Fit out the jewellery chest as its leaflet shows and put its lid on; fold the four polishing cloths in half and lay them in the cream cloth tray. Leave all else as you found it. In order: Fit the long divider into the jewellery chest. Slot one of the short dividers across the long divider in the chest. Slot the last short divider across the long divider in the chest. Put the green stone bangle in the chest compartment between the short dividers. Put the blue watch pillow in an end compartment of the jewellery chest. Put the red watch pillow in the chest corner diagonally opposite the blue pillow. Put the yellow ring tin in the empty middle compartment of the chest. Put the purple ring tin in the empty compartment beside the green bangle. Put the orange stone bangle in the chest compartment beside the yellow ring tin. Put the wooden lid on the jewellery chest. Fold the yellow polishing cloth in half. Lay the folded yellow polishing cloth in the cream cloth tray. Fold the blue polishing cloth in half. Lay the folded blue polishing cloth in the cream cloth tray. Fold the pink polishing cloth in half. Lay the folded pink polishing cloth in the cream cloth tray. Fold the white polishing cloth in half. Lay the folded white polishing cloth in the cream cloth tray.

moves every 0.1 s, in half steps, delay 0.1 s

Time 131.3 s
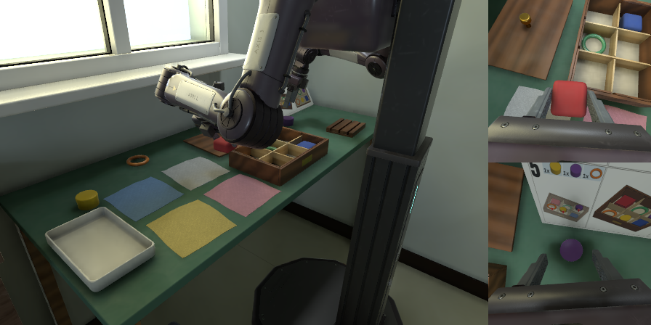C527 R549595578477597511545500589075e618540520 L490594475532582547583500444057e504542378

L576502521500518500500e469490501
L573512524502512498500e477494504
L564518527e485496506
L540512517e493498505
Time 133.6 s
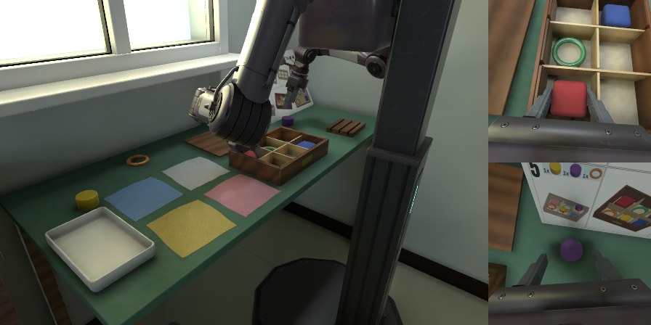C527 R549595578477597511545500589075e618540520 L509610481538582544576500435057e500541379

hold
hold
L500504498502500502510
L500502498502500502505
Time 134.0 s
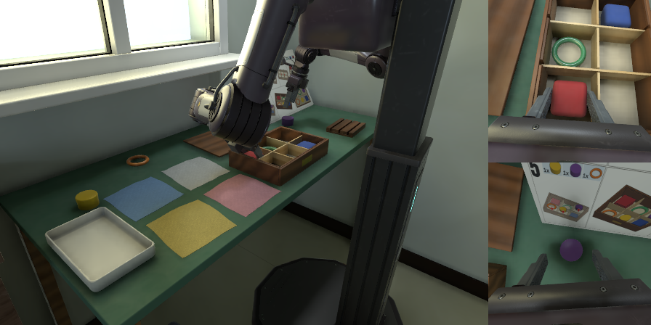C527 R549595578477597511545500589075e617540520 L509610481538582543576499435057e499541379

hold
hold
hold
hold
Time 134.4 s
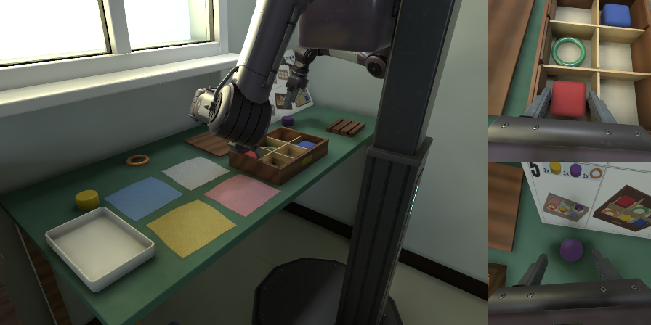C527 R549595578477597511545500589075e617540520 L509610481538582543576499435062e499541379

hold
L498482498
L499462496
L499452496
L493454491
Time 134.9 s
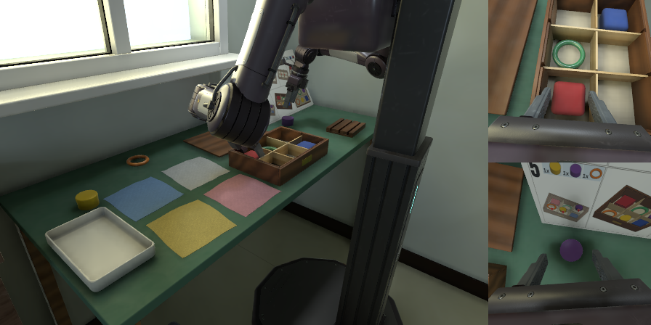C527 R549595578477597511545500589075e617540520 L509606481538582544576500435062e499540378

L472456475
L448462459500498500500
L431476452498488500500
L425490453494478499503
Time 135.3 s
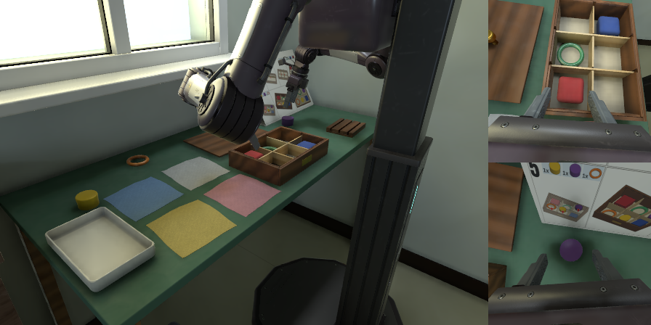C527 R549595578477597511545500589075e618540520 L503596476537582544576500435062e495537374

L422498455494472499500
L420502456494470501504e499482469
L420504456494470501500
L420504456494470501500
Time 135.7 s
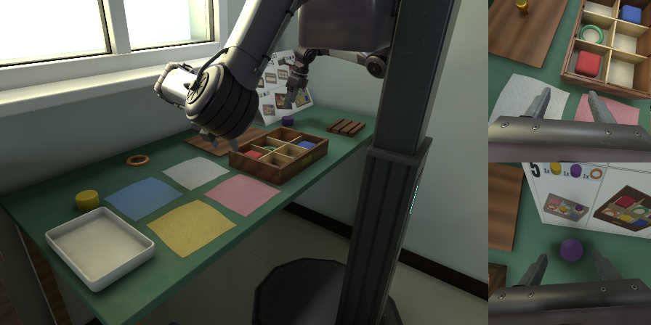C527 R549595578477597511545500589075e618541520 L485595467528584547587498452067e493531366

L418504456494470501500
L418504456492470501503
L420504456494470501500
L420504456494470501500
